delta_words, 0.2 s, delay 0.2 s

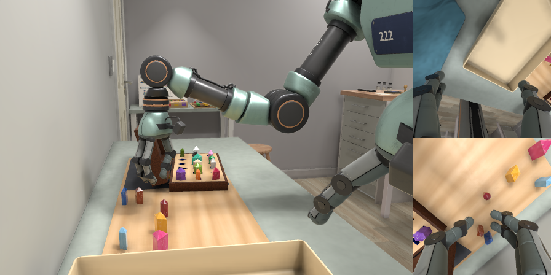R -117 250 742, -2 100 -6, -56 -6 -82, 29, tips 0 -24 146, 12 23 147, -12 22 147. L 161 159 254, -4 97 26, -64 -22 74, 126, tips 0 75 145, 12 -74 147, -12 -74 147. Base. Camera 348, 0 21 98, 100 0 0

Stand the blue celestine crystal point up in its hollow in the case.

R left 27 down 1 near 100 tipaway 2 cw 12 tipright 2 open 1t500499500i500499500m500500500 L right 0 B500500500
